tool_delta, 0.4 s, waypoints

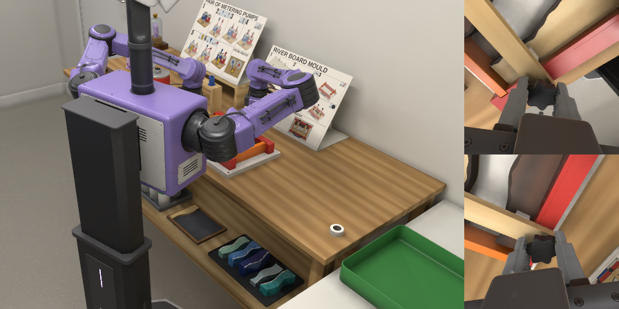R 120 864 1664, 0 100 0, 23 0 97, 34. L -112 864 1655, 0 100 0, -13 0 -99, 34. Base. Camera 958, 2 51 86, 100 -4 0

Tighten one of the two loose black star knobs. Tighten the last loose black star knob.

R500500500500500633466 L500501500499500628466 B500500500
